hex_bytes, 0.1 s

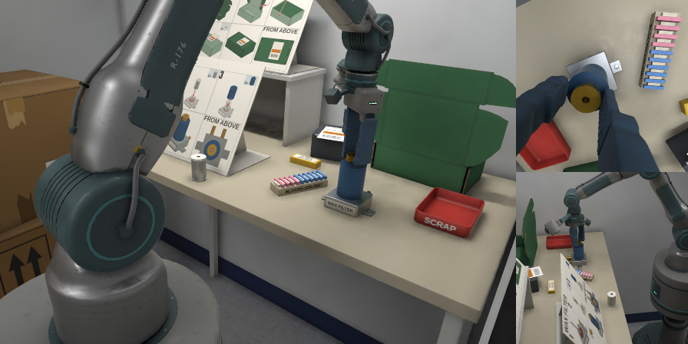R 213 309 815, -1 100 -1, -24 1 97, 42. Camera 432, 1 41 91, 100 -3 0

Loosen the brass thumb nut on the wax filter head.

7C97FB8037FC801AD788D
